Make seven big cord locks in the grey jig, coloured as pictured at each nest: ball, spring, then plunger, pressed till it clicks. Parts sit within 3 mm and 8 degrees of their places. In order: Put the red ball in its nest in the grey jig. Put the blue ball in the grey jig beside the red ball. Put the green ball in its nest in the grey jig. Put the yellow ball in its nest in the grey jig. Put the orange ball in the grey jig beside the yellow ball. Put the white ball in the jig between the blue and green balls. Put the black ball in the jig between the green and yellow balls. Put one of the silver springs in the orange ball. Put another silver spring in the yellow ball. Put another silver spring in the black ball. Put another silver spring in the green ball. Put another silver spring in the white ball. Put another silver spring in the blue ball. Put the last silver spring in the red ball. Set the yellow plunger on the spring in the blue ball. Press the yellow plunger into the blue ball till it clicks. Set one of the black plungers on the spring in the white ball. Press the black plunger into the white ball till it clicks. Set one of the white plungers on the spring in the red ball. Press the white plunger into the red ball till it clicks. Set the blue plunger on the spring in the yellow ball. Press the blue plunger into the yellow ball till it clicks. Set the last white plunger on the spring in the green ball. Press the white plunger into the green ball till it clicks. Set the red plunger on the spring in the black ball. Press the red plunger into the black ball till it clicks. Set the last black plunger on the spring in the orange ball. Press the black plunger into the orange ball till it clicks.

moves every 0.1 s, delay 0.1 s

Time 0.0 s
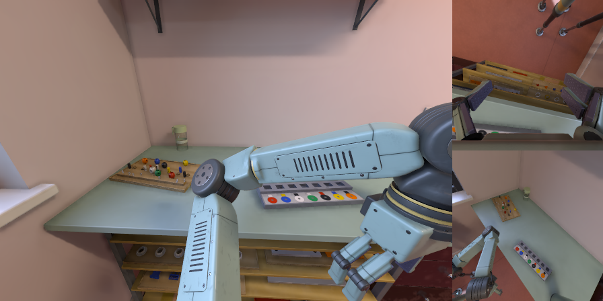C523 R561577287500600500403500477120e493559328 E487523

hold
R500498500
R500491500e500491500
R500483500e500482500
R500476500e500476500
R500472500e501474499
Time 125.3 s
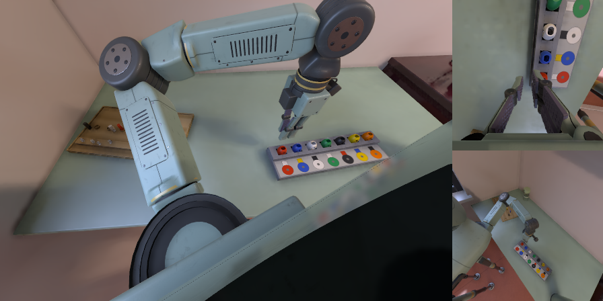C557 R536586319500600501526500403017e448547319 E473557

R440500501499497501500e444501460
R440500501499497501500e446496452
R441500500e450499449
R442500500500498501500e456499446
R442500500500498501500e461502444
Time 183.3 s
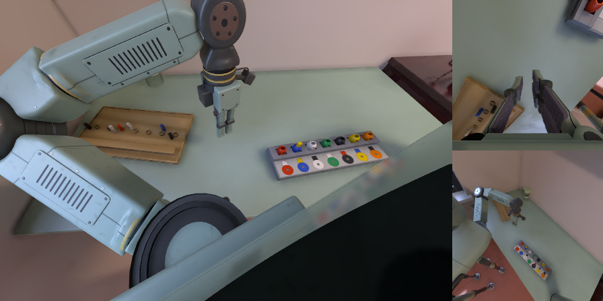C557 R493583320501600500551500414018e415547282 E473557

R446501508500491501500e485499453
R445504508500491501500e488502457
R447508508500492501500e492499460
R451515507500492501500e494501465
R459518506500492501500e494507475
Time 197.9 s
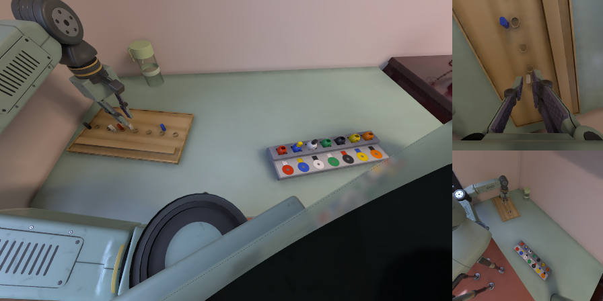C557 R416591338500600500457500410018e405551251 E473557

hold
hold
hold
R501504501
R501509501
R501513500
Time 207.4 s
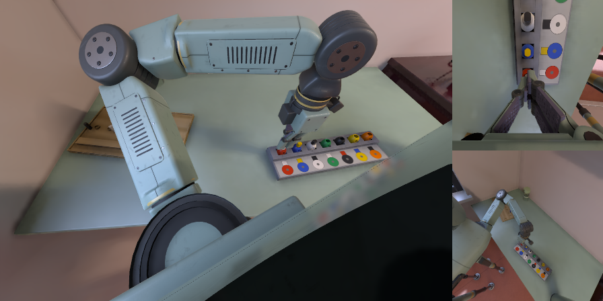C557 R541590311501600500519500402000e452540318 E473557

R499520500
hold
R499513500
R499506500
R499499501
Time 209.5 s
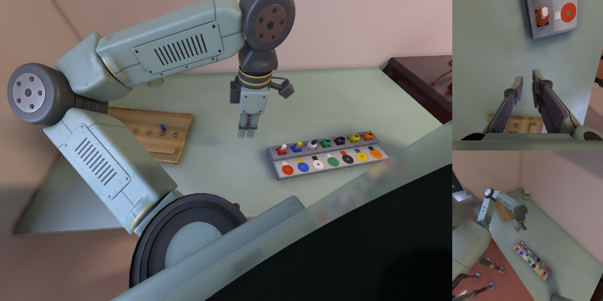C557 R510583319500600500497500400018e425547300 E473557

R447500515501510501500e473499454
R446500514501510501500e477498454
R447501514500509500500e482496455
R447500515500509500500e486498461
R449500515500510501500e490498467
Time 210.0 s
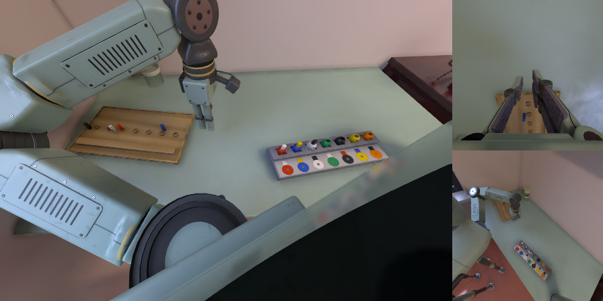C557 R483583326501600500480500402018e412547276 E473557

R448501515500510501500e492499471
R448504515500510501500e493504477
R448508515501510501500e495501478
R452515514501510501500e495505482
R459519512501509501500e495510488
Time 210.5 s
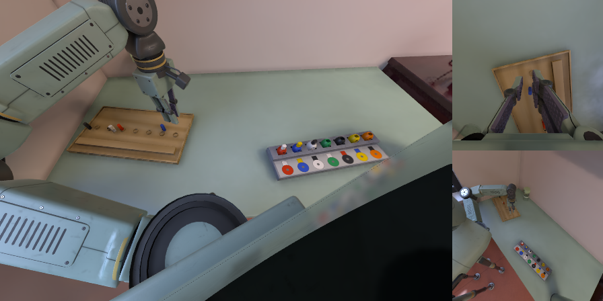C557 R456585334501600500463500407018e407548261 E473557

R472518509500507501500e497506492
R483512506500505501500e501494493
R493505503500503501500e501493495
Re501495497
hold
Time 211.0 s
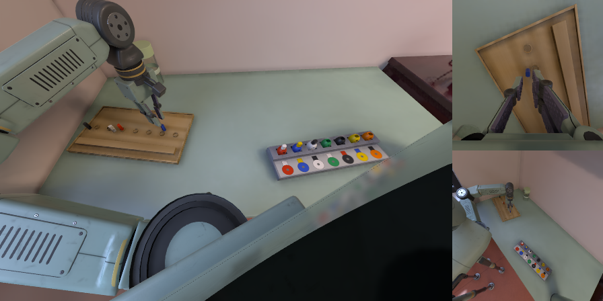C557 R442592337500600500452500412018e406548256 E473557

R500500500
R500501500
R500505500
R501509500
R501512500
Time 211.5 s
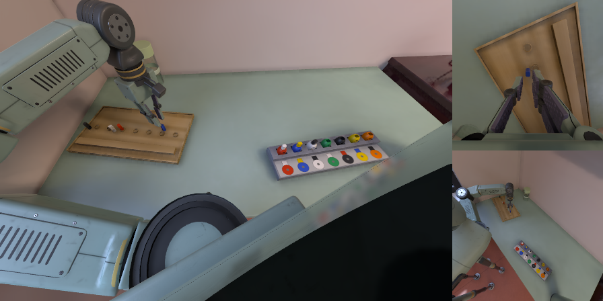C557 R442592338500600500452500412018e406548256 E473557

R500513500
R500511500
R500508500
hold
hold
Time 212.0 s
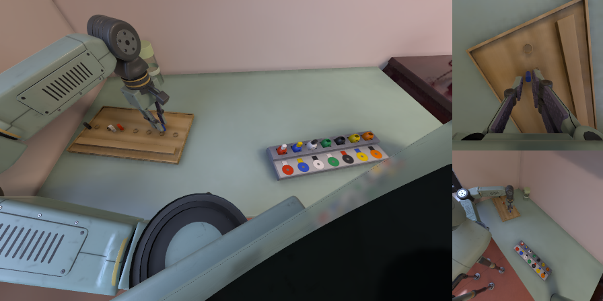C557 R442598338500600500452500412018e406551256 E473557

hold
R500500500500500500482
hold
hold
hold
hold
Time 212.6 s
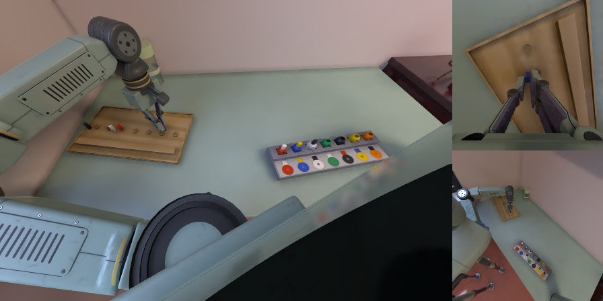C557 R442598338500600500452500412010e406551256 E473557

hold
hold
hold
hold
hold
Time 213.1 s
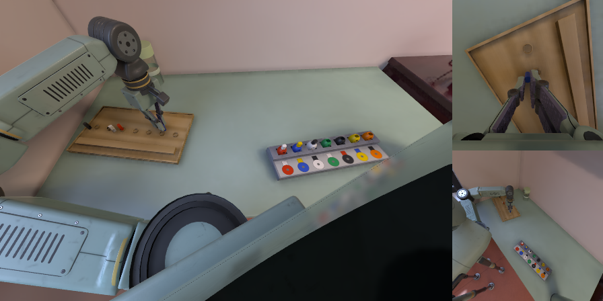C557 R442598338500600500452500412009e406551256 E473557

R500493500
R500484500
R501474500
R504469500
R512467498500498500500
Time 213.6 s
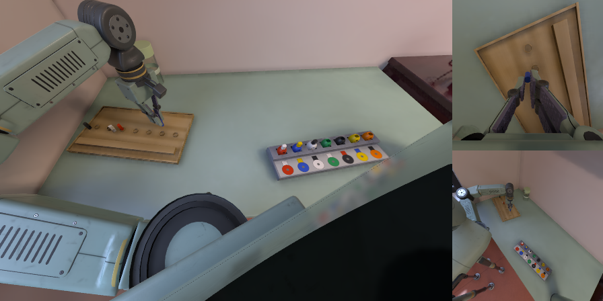C557 R442591338500600500452500412009e406548256 E473557

R522471497500495500500
R536480496500494500500
R547491496500494500500
R554498495500494499500
R557500494500493499500e508496527
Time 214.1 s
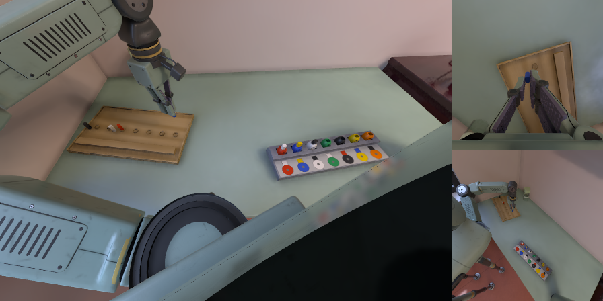C557 R459580336499600500460500408009e411539261 E473557

R557500494500493499500e509499532
R556501495500493499500e511503538
R557500494500493499500e515499539
R556500494500494499500e518502542
R556500494500494499500e523499542
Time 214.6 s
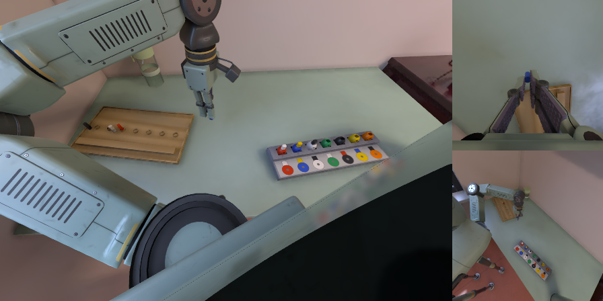C557 R489580333499600500472500404009e417537278 E473557

R556501495500494499500e528501545
R556500495500493500500e531503546
R557500494500493499500e536503545
R557500494500493499500e539502542
R556500495500493499500e542500538
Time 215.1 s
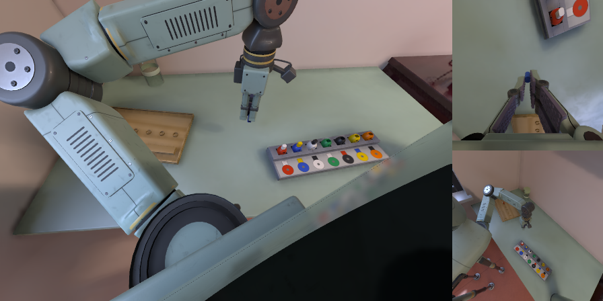C557 R518580330499600500483500401009e432537301 E473557

R557500494500494499500e547503538
R557500494500494500500e550503534
R556500495500493500500e551499527
R557500495501493499500e553504526
R558500494501493499500e554502521
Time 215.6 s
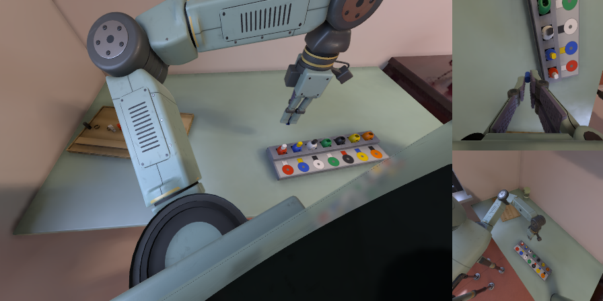C557 R548580327499600500496500400009e457537319 E473557

R556501494500494499500e553497513
R557500494500494499500e554495508
R556500495501494499500e555506510
R556501495501493499500e556509507
R556504495500493499500e555506501
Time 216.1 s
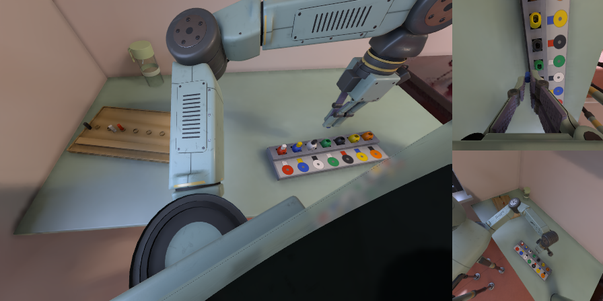C557 R580581324499600500508500400009e493539328 E473557

R551506496500493499500
R543507497501494499500
R530507498501495499500
R519505499501496499500
R509502500500498499500
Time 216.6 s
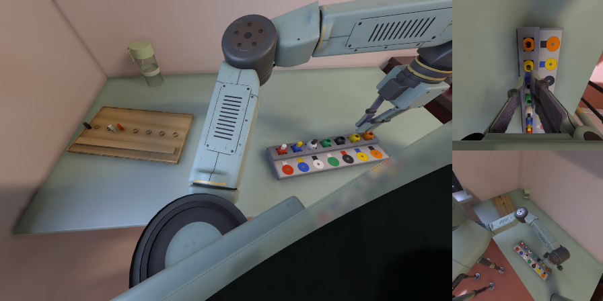C557 R600583322499600500519500402009e512539325 E473557

hold
hold
hold
hold
R499507500
R499513500
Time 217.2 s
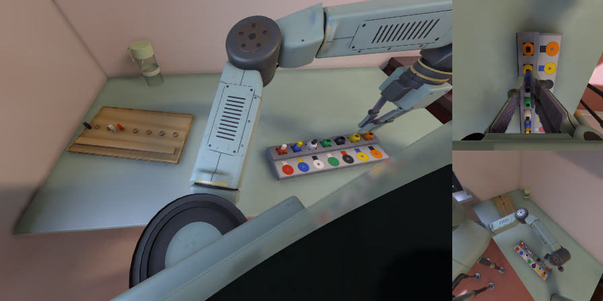C557 R601583322500600500519500402009e512539325 E473557

R499514501
R500510500
R500507500
R500507500
R500507500
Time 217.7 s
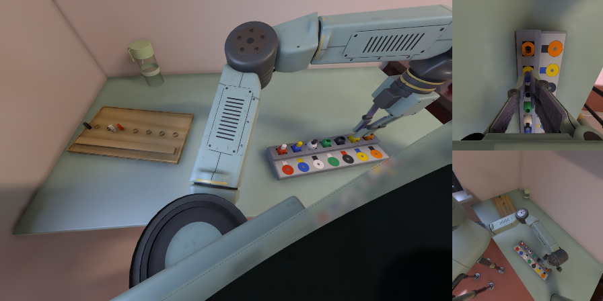C557 R601589322500600500519500402009e511542327 E473557

R500506500
R500504500
hold
hold
R500501501500500500510
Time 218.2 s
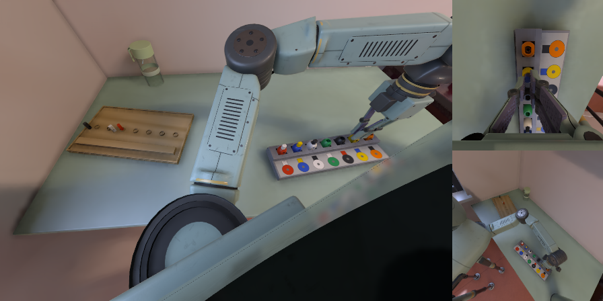C557 R601591322500600500519500402009e511543327 E473557

R500501501500500500507
hold
hold
R500497499
R500493499
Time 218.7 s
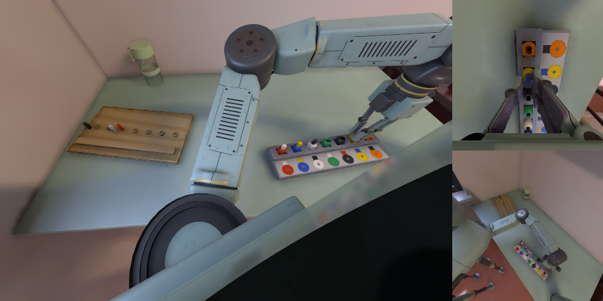C557 R601591322500600500519500402016e511543327 E473557

R501491500
R503492501
R503495500
hold
R500499500
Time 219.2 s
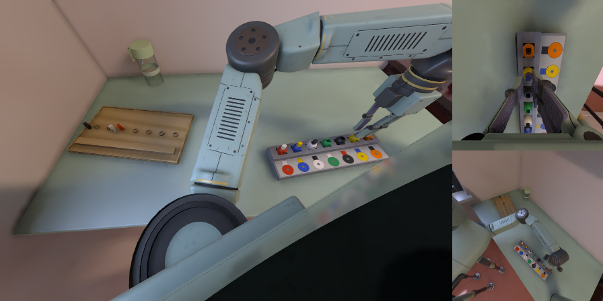C557 R602588322500600500519500402016e512541326 E473557

hold
R500500500
R500500500500500500484
hold
R500500500
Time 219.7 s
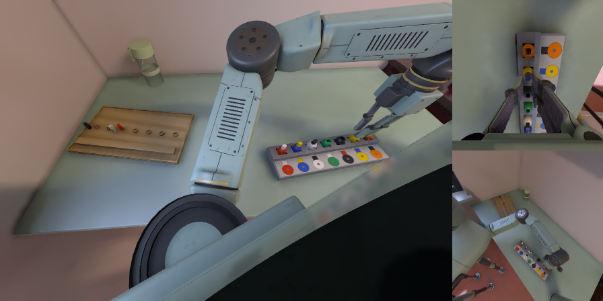C557 R602588322500600500519500402014e512541326 E473557

hold
hold
hold
R500502500
R500506500
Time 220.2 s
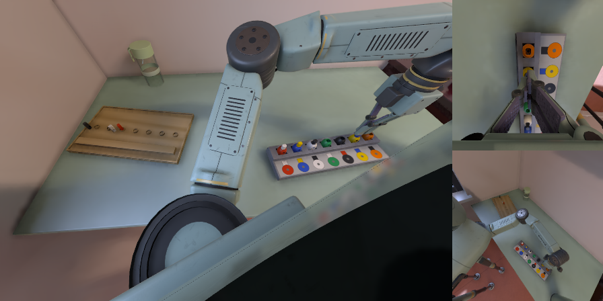C557 R602588322500600500519500402000e512541326 E473557

R500510500
R500512500
R500514501
R500518501
R500520502
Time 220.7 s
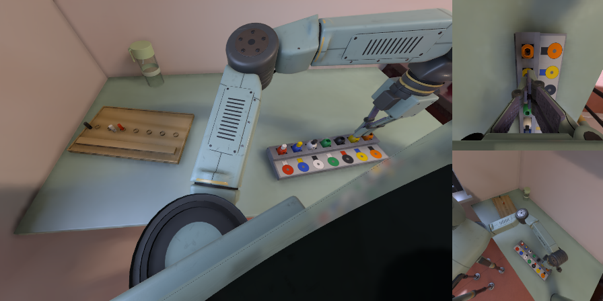C557 R602590322501600501519501402000e512542327 E473557

hold
R499516502
R499509501
R500502501
R500495501
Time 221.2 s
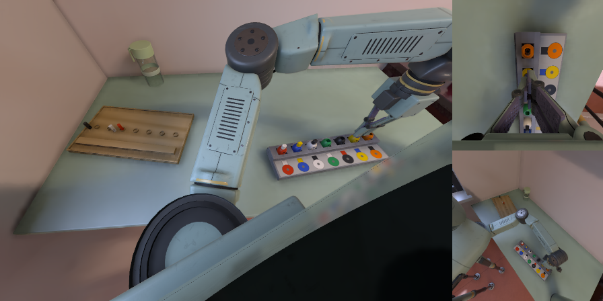C557 R602589322501600500519500402000e512542327 E473557

R500492501
R500493500
hold
hold
R494496501500501500521
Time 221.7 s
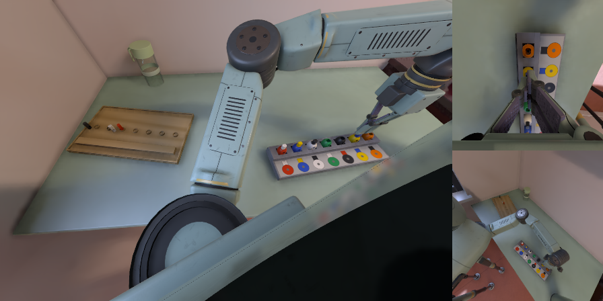C557 R602587322500600500519500402000e513541326 E473557

R486492501500503500500
R474490502500505500500
R463491503500506500500
R452495504500507500500
R444498504500507500500
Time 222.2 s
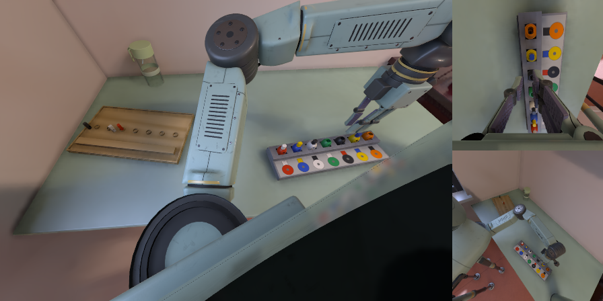C557 R589583323500600501511501401021e503539327 E473557

R443500504499507501500
R442500505499507501500
R442500505500507501500e446511497
R442500504500507501500
R442501504499507501500
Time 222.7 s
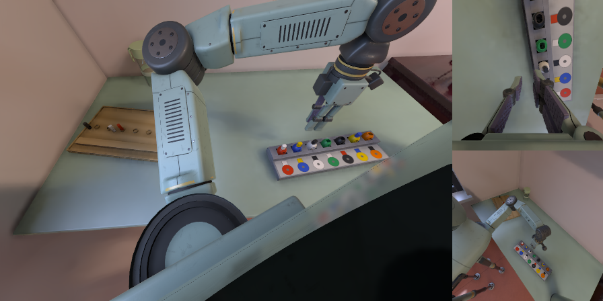C557 R560583325501600501498501400021e474542327 E473557

R443501504499507501500
R441500505500507501500e446507478
R441500505500507501500e446502471
R441500505499507501500e447498465
R442500504499508501500e451500463
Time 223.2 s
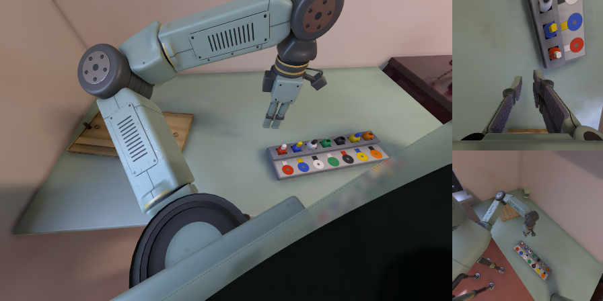C557 R530583327501600501486501401021e446547318 E473557

R442500505500508501500e454499458
R443500504500507501500e458498455
R444500504499507501500e463495452
R442500505499507501500e465500452
R442500505500507501500e471500452
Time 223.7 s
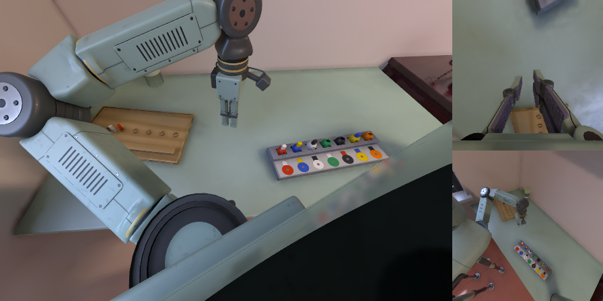C557 R500583329500600500473500404021e422546295 E473557

R442500505500507500500e476496450
R442500504500507500500e480497451
R442500504500507501500e484498455
R442500504500507501500e488500460
R443500505500507501500e490504466
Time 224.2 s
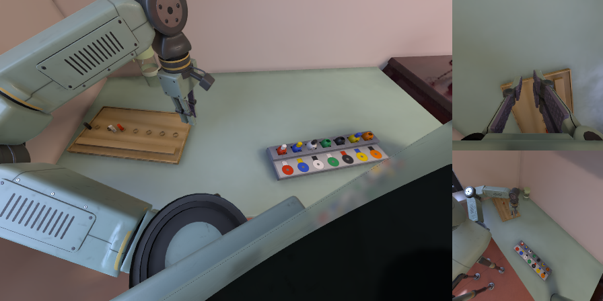C557 R470583331501600500461500408021e410547270 E473557

R444500505500507501500e494499468
R443500505500507501500e496500473
R443499504500507501500e498497475
R442500504500507501500e499496478
R444500505500507501500e498501485
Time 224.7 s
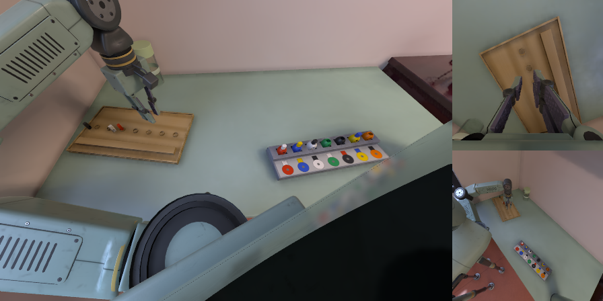C557 R440583333501600500450500414021e407547254 E473557

R442501505500508501500e498504491
R443504505500508500500e500499491
R445508505501507501500e500499493
R450514504501507501500e498506497
R455520504500507501500
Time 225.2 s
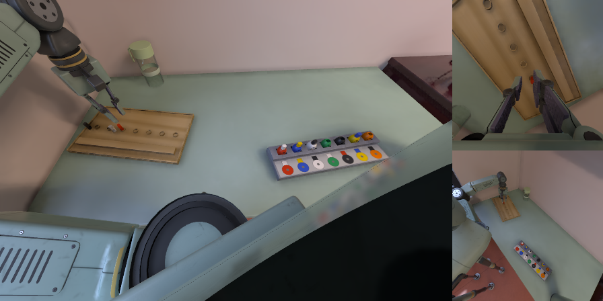C557 R410585335501600500439500421021e406547248 E473557

R467518504500506501500
R481513503500504501500
R492506502
R498502501501501501500
hold
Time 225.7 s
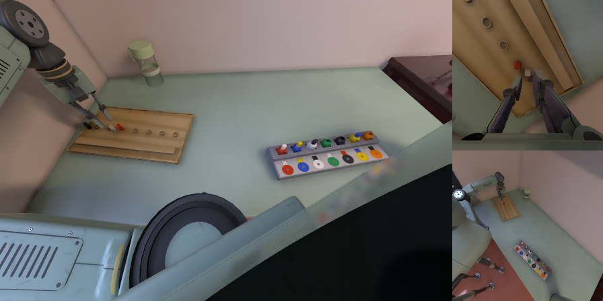C557 R398592336500600500433500426021e405552249 E473557

hold
R501505501
R501509501
R501513500
R501513500
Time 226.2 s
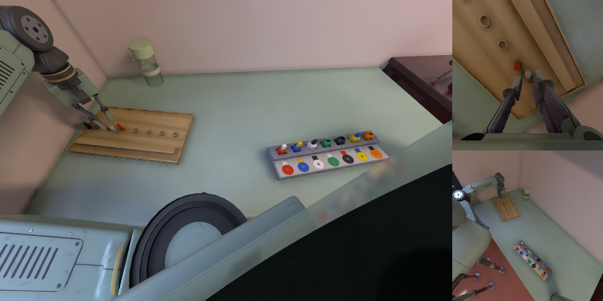C557 R398594336500600500433500426021e404553248 E473557

R500511500
R499507500
R500504500
hold
hold
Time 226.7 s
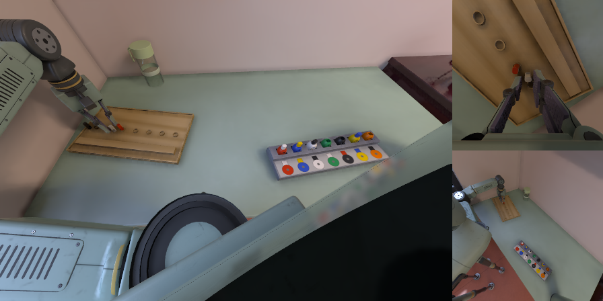C557 R398598336500600501433500426021e404555248 E473557

hold
R500500500500499500479
hold
hold
hold
hold
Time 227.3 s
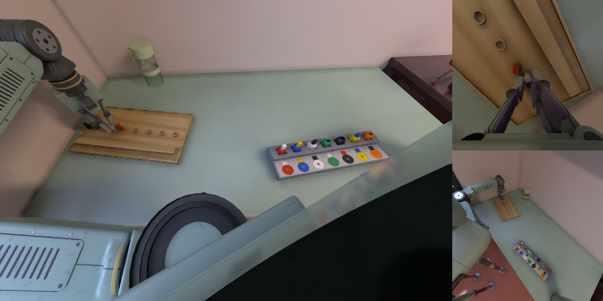C557 R398598336500600501433500425012e404555248 E473557

hold
hold
hold
hold
hold
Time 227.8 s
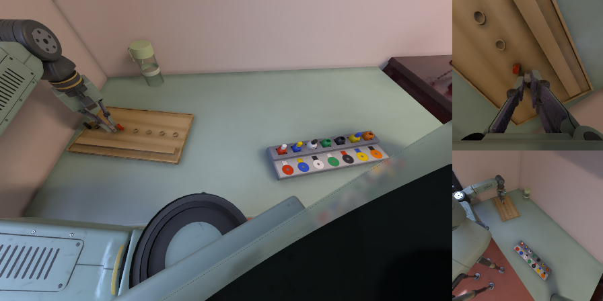C557 R398598336500600501433500425011e404555248 E473557

R500493500
R500484500
R501474500
R503469500499501500500
R512467499499503500500
R522470498500504500500
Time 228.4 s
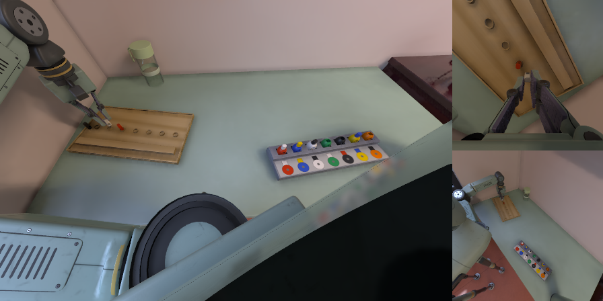C557 R399589337500600500433500426011e405550249 E473557

R535480496500504500500
R546490495500505500500
R552498495500505499500
R555500495500505499500
R556501494499505499500
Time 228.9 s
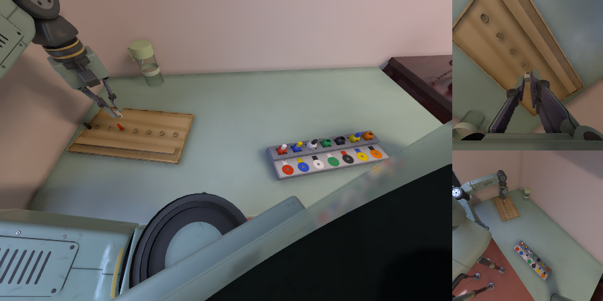C557 R418580335499600501427500431011e407545249 E473557

R555501494499505499500
R557500494500505499500e504490509
R556500495500506499500e506488512
R556500495500505499500
R557501495500505499500
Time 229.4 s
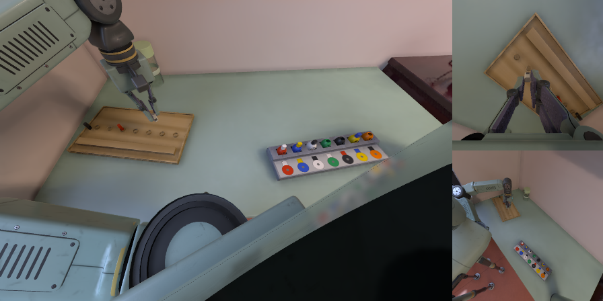C557 R450580331499600500420499439011e410539254 E473557

R556500495500505499500
R557500494500506499500e508495531
R556500494500505499500e508501537
R555501495500505499500e512499539
R556501495500505499500e515503545
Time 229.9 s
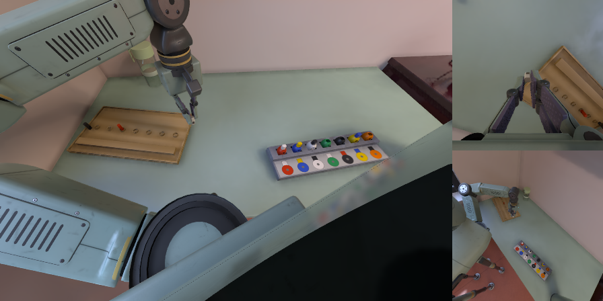C557 R476580329499600500416500446011e413537267 E473557

R555500495500505499500e518502546
R557500495500506499500e523505552
R555500495500505500500e528499546
R556500494500505500500e533500547
R555500494500505499500e536501545
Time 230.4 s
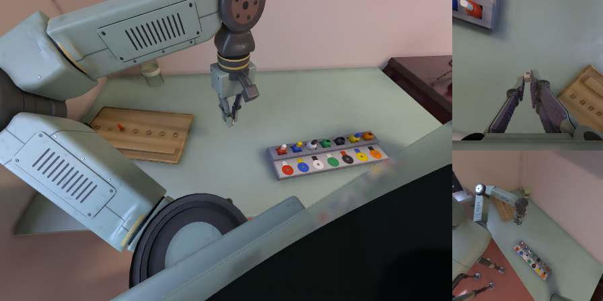C557 R506580326499600500411500454011e425537291 E473557

R556500495500505499500e540498542
R556500495500505499500e545503542
R557500494500506499500e549502538
R556500495500506499500e551505535
R556500495500505500500e554506532
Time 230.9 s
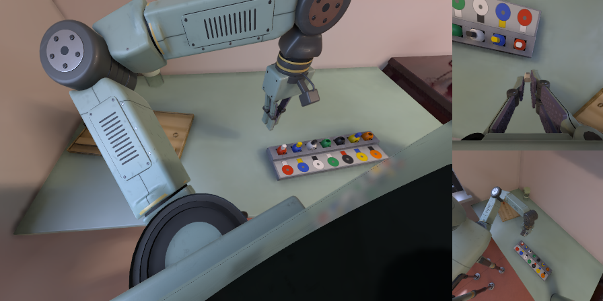C557 R535580323500600500407500463011e447537313 E473557

R556500494500505499500
R556502495500505499500
R555503495501505499500
R550506495501505499500
R543508496501505499500
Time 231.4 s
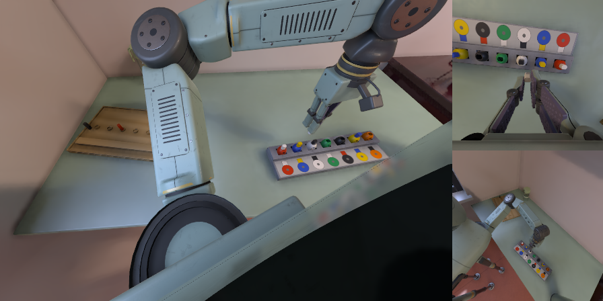C557 R564581320499600500404499472011e475536325 E473557

R530507498500504499500
R518504499500503499500
R508502500
hold
hold
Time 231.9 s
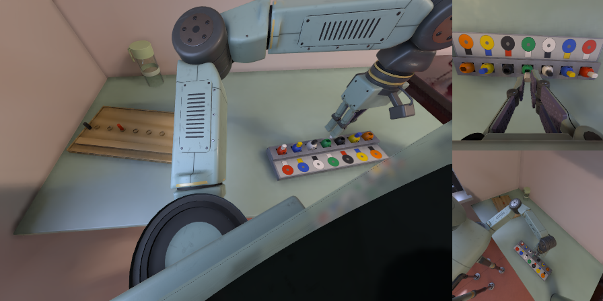C557 R578583319500600500402500478011e489537327 E473557

hold
R500500500
R500501500
R500507500500501500500
R500512500500502500500
R500513500
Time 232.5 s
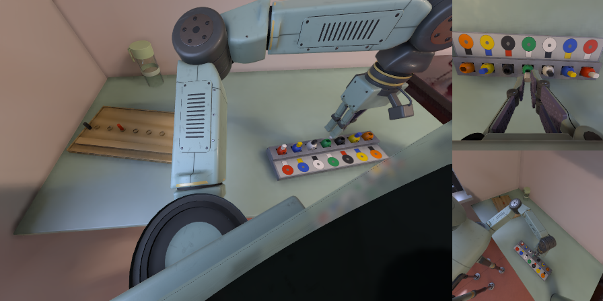C557 R578585319500600500402500478011e489537327 E473557

R501510500
R500508500
R500507500
R500506500
R500506500
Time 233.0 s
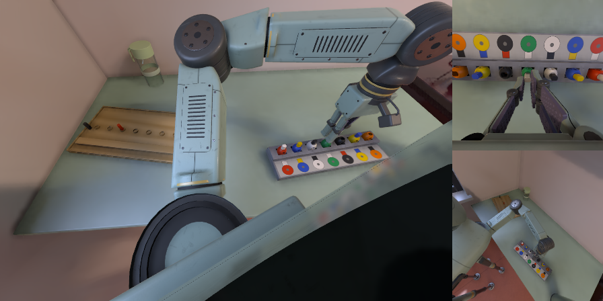C557 R578590319500600500402500480011e489540328 E473557

R500504500
hold
hold
R500501500500500500510
R500501500500500500507
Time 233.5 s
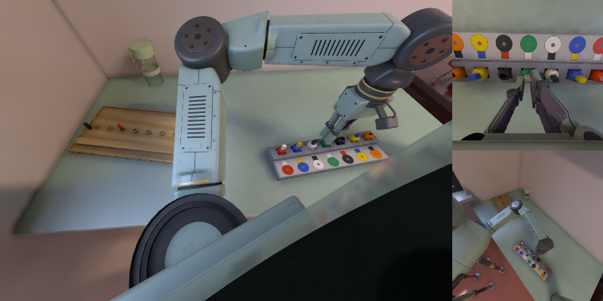C557 R578591319500600500402500480011e489541328 E473557

hold
hold
R500499500
R500495500
R500492500
